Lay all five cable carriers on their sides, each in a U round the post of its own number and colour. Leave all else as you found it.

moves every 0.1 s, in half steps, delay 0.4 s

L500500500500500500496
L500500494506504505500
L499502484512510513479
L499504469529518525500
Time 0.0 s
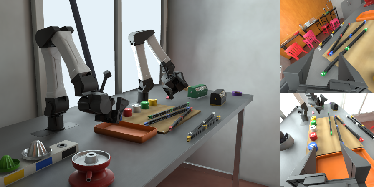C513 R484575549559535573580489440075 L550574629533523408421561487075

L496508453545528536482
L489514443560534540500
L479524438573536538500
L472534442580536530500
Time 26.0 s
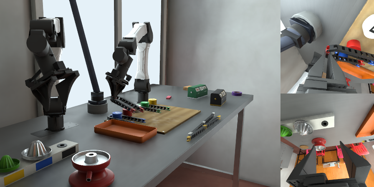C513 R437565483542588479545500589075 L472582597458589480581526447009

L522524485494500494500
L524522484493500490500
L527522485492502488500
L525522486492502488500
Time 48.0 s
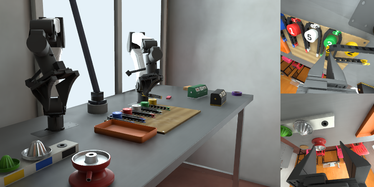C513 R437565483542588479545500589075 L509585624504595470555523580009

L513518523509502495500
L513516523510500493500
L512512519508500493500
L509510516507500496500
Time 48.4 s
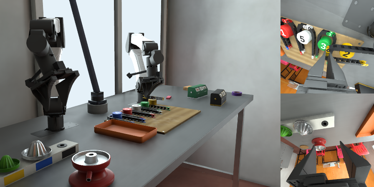C513 R437565483542588479545500589075 L511589628505596474556519581009

hold
hold
hold
L501504504
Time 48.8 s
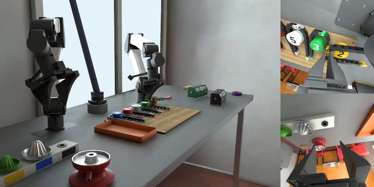C513 R437565483542588479545500589075 L513591632509597479556512582009

L504508505505502496500
L506514506508502493500
L506516506510500493500
L504520505510500493500
L503524503508500493500
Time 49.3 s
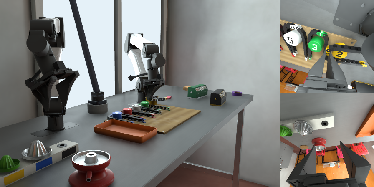C513 R437565483542588479545500589075 L513592632509598480556511582009

L501524502508500493500
L501522502508500493500
L501520504508500493500
L502516506507500496500
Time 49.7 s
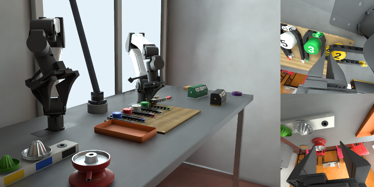C513 R437565483542588479545500589075 L514595633513598486557504582009

hold
hold
hold
L502504508504500499510
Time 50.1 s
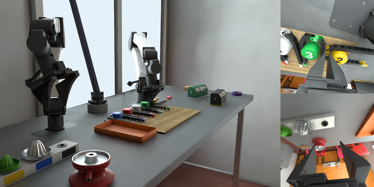C513 R437565483542588479545500589075 L514599633517598490558499582009

L502504508504500499504
L502504508
L503504510505500496500
hold
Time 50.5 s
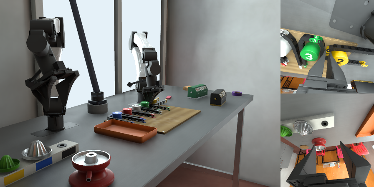C513 R437565483542588479545500589075 L514600633517598491558498582009

hold
L502500508
L502496506
L502486506
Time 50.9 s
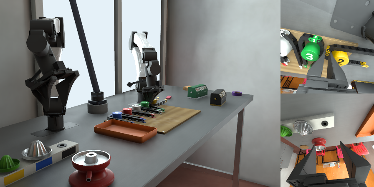C513 R437565483542588479545500589075 L514600633517598491558498582012

L501474504
L503458501
L508444498502500499504
L521434494499506496500
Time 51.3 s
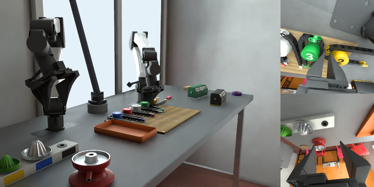C513 R437565483542588479545500589075 L514599633517598491558497582013

L540428494494514495512
L568432508489526493500
L592436526484536490514
L608442538479542488500
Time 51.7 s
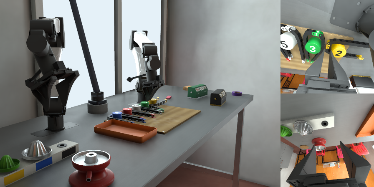C513 R437565483542588479545500589075 L515591632517598492558496582017

L615444542479546486513
L616446544479548486500
L607448542479546488504
L583460533482536491500
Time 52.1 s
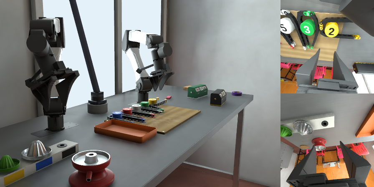C513 R437565483542588479545500589075 L528578634520596481571499571043

L556474525487526493500
L529488514
L513496507497506499500
hold
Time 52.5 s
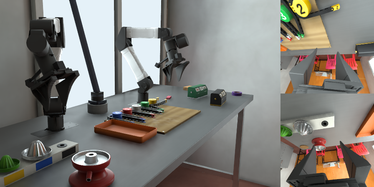C513 R437565483542588479545500589075 L549568642520590462588500548060

hold
L485508486500496500494
L472518471503490501473
L451536448506480500500
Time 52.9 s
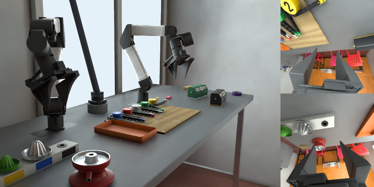C513 R437565483542588479545500589075 L555566644519588457592500540060

L435550430508470500477
L420558418509464501500
L415558415509464501486
L416560419508466500500
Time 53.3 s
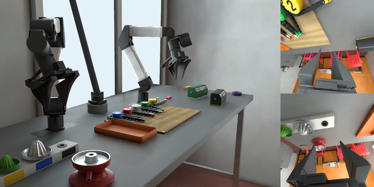C513 R437565483542588479545500589075 L551568641520589459590500544033

L423558426508472500500
L433556433506482498500
L444550442504490499500
L460540458
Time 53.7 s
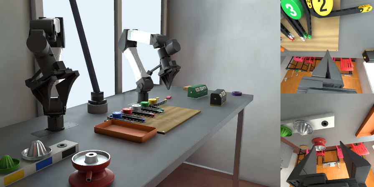C513 R437565483542588479545500589075 L537579626527591469579498561000

L475528472500498500500
L487516485
L494508494
hold
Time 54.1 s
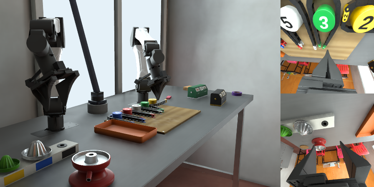C513 R437565483542588479545500589075 L525589613530592475572495569000

hold
L502506499
L500514500
L499526498
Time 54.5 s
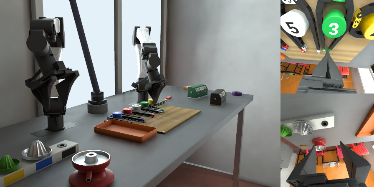C513 R437565483542588479545500589075 L522592611530592475572495569000

L501532497
L506532498
L510526497
L517518493
L524510490
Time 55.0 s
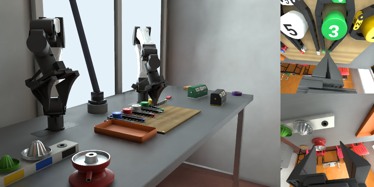C513 R437565483542588479545500589075 L522594611530592475572495569000

L529506491500498500500
L531502492501496502500
L530502497499492503500
L530500501498490501500
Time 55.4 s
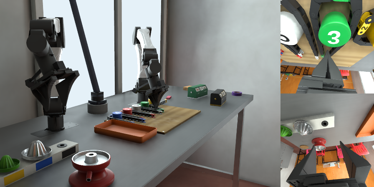C513 R437565483542588479545500589075 L524599610530592475572495570000

L527500506500488500500
L524500509500486500500
L520502511500488500500
L516502512500490500500
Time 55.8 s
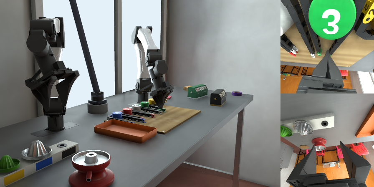C513 R437565483542588479545500589075 L529600609530592476570496572000

L512500511500492500500
L507500508500494500500
L504500505
hold
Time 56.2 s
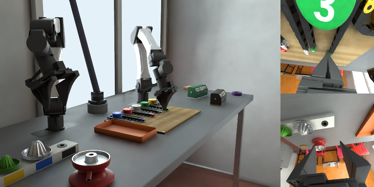C513 R437565483542588479545500589075 L534600611533592479563495577000

hold
hold
L504500501
L508498500500498500500
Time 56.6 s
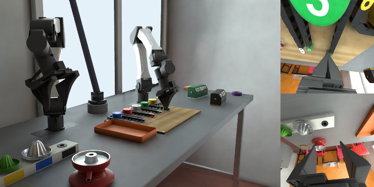C513 R437565483542588479545500589075 L536600612533592480560496580000

L515494493500496500500
L520488490500496500500
L521476487
L519460492500504500500
L515440502500512500500
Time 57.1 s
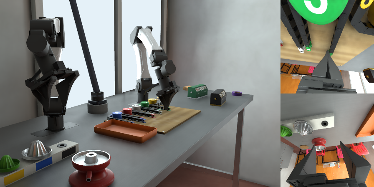C513 R437565483542588479545500589075 L536600612533592480560496580000

L512424517498520501515
L515420543496528501500
L522424571496536499535
L533432592493540498500
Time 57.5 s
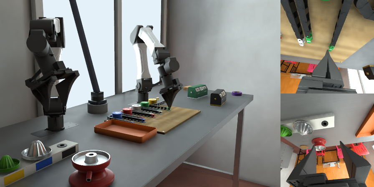C513 R437565483542588479545500589075 L540596610534592481559496581000

L541438605491542499519
L541442607491542499500
L536446602491540499506
L527458582492532500500
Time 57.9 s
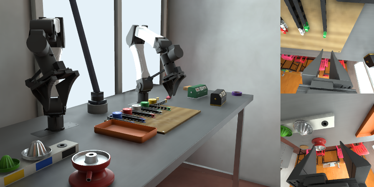C513 R437565483542588479545500589075 L543582617530592473571497570035

L520470557494524500500
L509484531
hold
hold
